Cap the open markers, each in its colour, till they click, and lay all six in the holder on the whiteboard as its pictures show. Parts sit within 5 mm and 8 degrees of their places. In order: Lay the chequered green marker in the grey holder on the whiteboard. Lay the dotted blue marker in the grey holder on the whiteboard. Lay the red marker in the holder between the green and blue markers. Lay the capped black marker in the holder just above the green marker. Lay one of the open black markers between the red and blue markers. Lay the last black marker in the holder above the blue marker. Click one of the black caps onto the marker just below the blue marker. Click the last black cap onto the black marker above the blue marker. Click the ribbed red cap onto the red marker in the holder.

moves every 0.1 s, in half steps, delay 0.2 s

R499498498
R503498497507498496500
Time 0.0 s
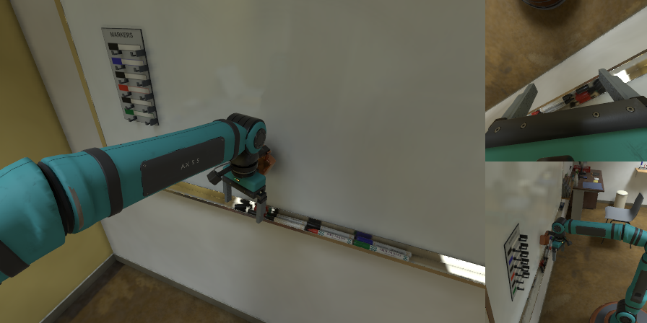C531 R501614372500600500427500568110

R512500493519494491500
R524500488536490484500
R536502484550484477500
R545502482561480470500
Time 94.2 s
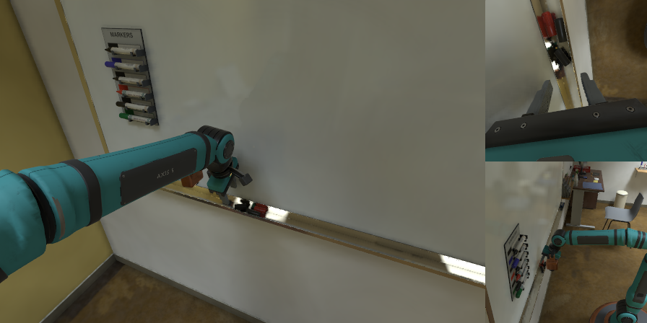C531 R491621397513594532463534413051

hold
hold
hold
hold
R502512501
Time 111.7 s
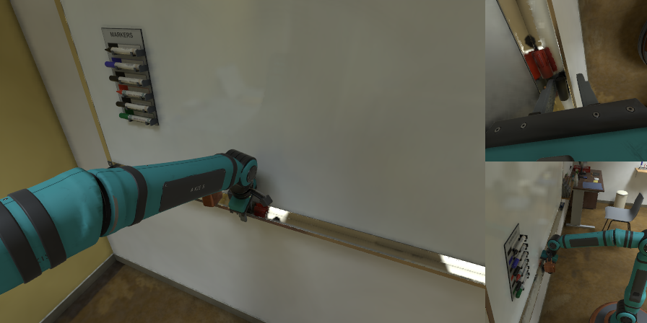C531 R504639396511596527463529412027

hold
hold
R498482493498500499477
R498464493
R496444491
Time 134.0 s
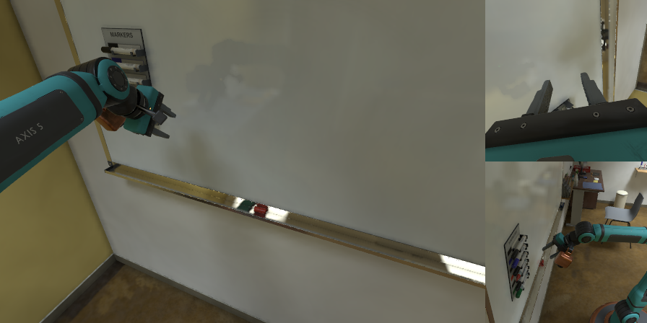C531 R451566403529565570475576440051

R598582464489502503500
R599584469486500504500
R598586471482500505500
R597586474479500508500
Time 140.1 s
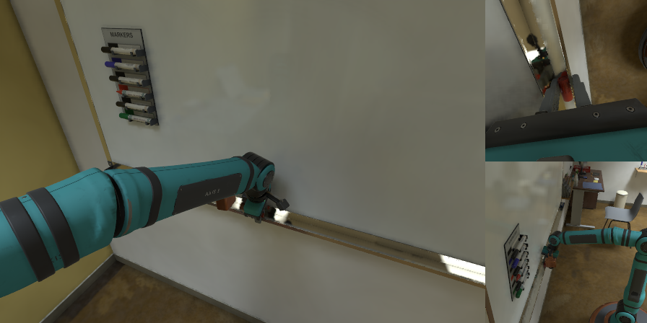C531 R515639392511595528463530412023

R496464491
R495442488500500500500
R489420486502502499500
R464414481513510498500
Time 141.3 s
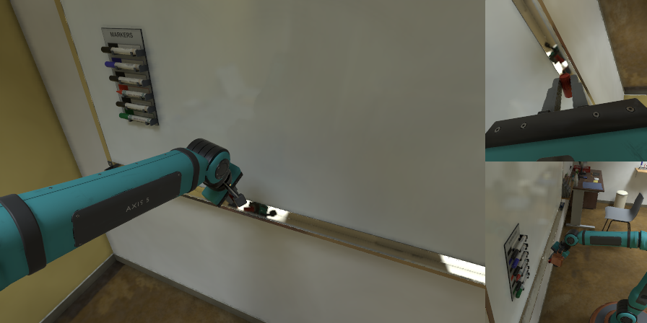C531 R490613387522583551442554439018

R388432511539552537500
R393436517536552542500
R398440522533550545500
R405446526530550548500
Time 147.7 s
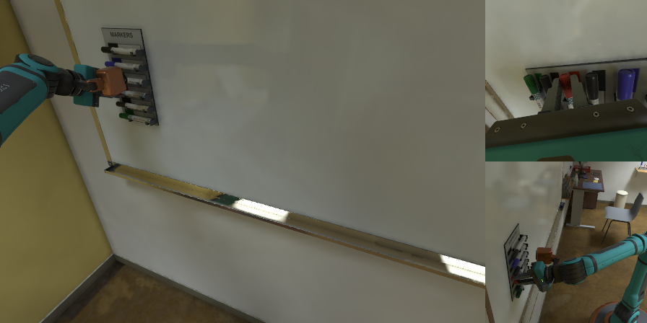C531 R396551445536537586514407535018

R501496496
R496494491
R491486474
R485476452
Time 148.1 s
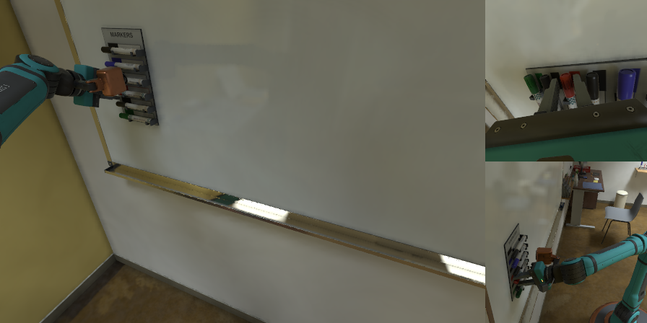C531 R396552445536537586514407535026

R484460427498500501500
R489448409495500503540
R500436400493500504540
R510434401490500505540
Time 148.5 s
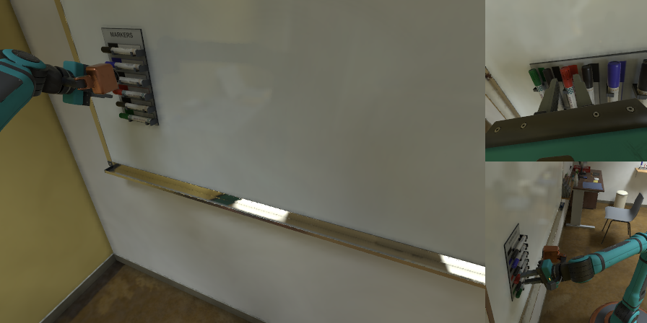C531 R394547437536538585514408535026

R516436411488500505520
R514446425489500503500
R511460443491500502500
R507472460
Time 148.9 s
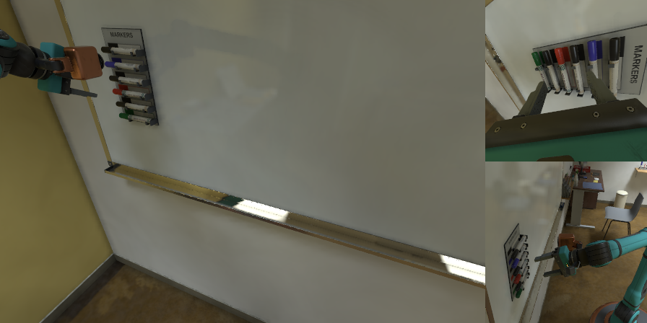C531 R395536420534544583517410541070

R505484476498500501500
hold
hold
hold
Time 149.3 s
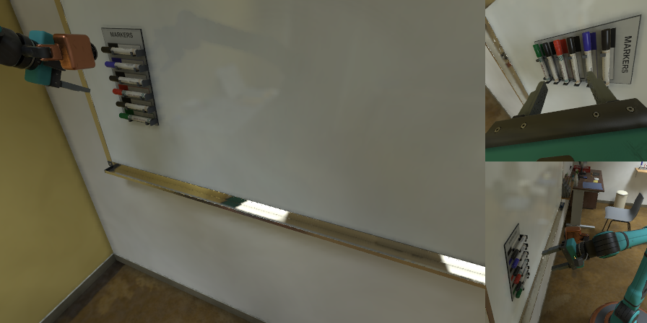C531 R396532414534547582518412543070

hold
hold
hold
hold
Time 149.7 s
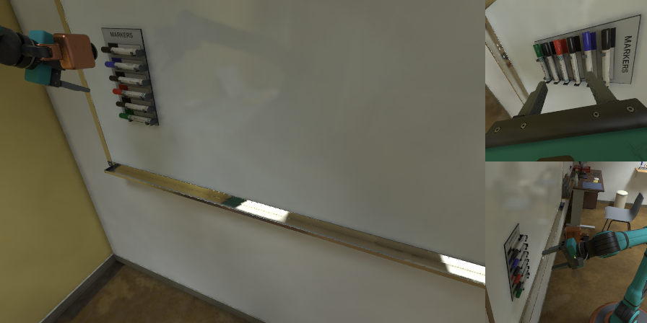C531 R396532414534547581518412544070

hold
hold
hold
hold
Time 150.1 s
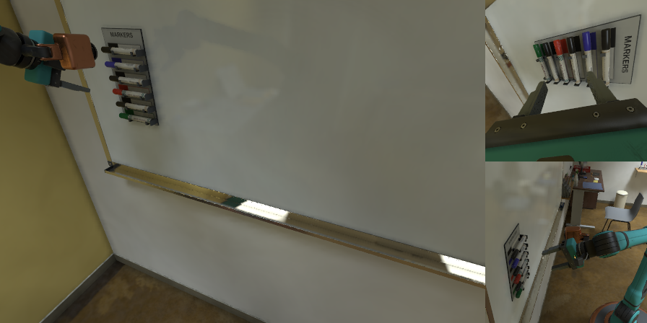C531 R396532414534547581518412544070

done
